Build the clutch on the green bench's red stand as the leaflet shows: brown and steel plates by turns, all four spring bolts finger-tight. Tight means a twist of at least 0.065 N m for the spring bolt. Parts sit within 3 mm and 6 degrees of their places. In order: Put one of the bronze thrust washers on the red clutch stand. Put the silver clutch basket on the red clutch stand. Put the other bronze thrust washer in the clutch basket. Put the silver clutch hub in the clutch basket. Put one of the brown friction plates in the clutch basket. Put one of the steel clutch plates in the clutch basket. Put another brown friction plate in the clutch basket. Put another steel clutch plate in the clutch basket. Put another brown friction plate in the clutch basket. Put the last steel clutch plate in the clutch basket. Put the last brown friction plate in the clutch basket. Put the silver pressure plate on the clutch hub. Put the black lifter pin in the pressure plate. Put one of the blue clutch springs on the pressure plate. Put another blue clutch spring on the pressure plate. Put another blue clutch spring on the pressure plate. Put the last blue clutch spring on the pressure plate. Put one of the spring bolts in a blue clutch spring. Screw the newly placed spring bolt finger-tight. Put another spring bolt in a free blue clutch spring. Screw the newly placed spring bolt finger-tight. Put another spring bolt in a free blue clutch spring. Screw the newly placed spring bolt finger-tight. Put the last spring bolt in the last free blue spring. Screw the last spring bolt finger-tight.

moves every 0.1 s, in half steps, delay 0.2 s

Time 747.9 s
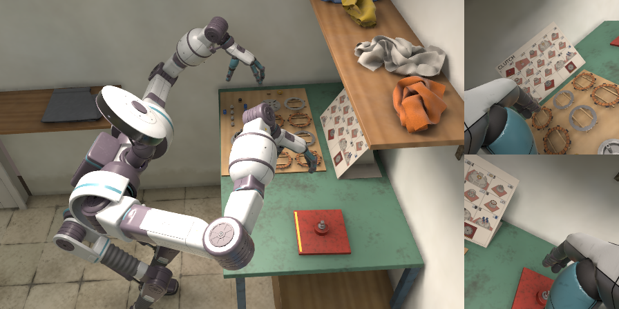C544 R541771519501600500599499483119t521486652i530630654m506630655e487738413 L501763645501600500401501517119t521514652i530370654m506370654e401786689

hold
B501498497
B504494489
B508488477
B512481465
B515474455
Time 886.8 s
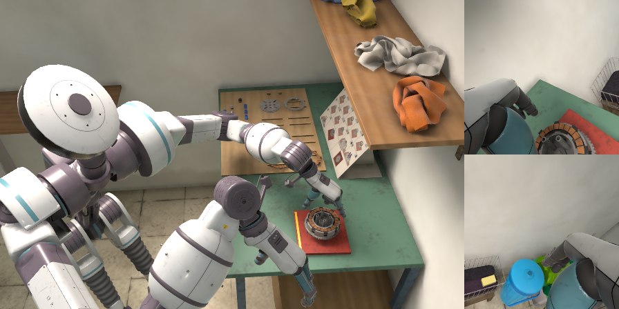C544 R520721378501600500575499434119t521486652i530630654m506630655e425723328 L569799488504600499406504534081t521511653i521374654m508446593e478781587

L503508499499498502500
L505518498499496502500
L504532500499494502500
L503540499499492502500
L500540500498490504500
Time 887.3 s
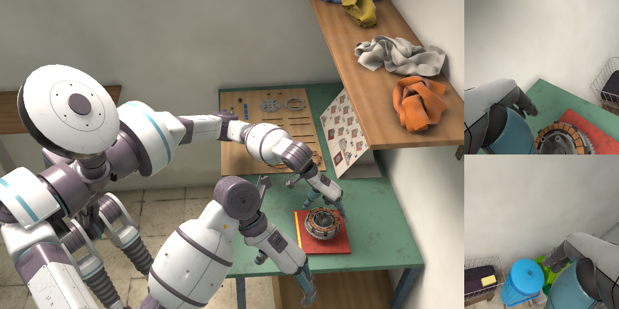C544 R520721378501600500575499434119t521486652i530630654m506630655e425723328 L570801488503600499405503532081t521511653i521374654m508446593e477782586

L500532500499492502500
L500524500499496502500
L500518500
L500510500500496500500
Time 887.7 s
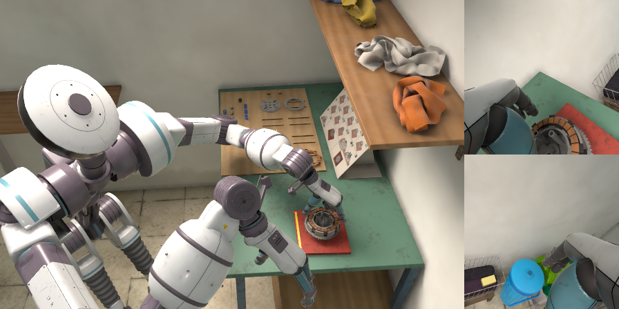C544 R520721378501600500575499434119t521486652i530630654m506630655e425723328 L570808488501600498404502527081t521511653i521374654m508446593e476785585

L500508500500492500500
L500504500500490500500
L500502500500490500500
L498500499500492500500
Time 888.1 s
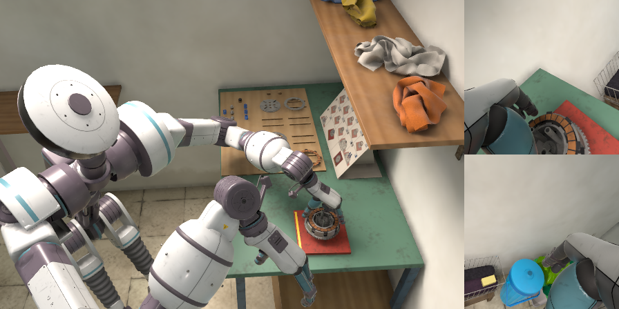C544 R520721378501600500575499434119t521486652i530630654m506630655e425723328 L570811488501600498403501524081t521511653i521374654m508446593e475786584

L500500500500494500500
L500500500500494500500
L500500500500494500500
L500500500500494500500
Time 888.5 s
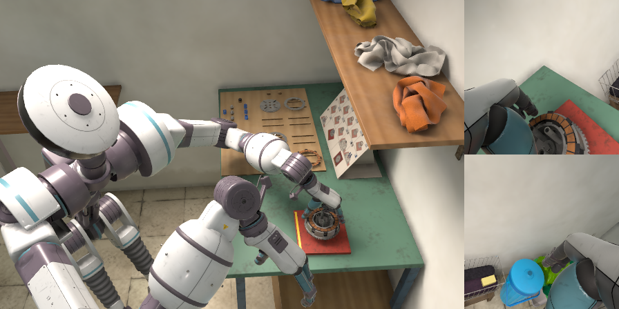C544 R520721378501600500575499434119t521486652i530630654m506630655e425723328 L570811488501600498402501519081t521511653i521374654m508446593e475788583

L500500500502494501500
L500500500502494501500
L500500500500494500500
L500500500500494500500
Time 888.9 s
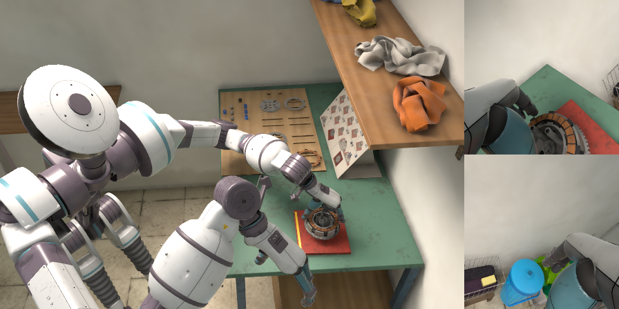C544 R520721378501600500575499434119t521486652i530630654m506630655e425723328 L570811488501600498401501514081t521511653i521374654m508446593e476788582

L500500500500494500500
L500500500500494500500
L500500500500494500500
L500500500500494500500
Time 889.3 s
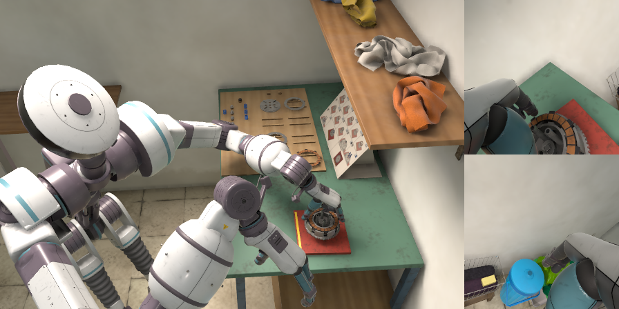C544 R520721378501600500575499434119t521486652i530630654m506630655e425723328 L570811488501600498401501510081t521511653i521374654m508446593e476789581

L500500500500494500500
L500500500500494500500
L500500500500494500500
L500500500500494500500
